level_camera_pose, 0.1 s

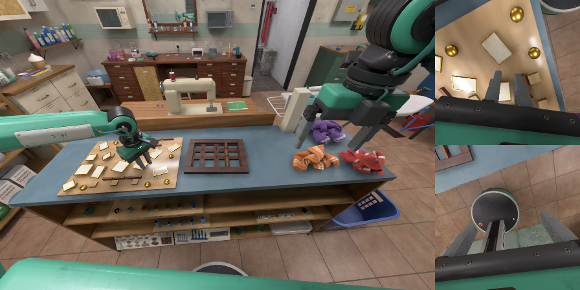R 239 216 233, 0 100 0, 100 0 -6, 110. L -290 460 372, 0 100 1, -50 1 -87, 21. Base. Camera 531, 0 69 72, 100 0 0
R560554308500600500600500494110 L428615343500600501450501413021 B500500500

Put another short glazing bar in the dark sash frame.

L414616341500600501465501406021
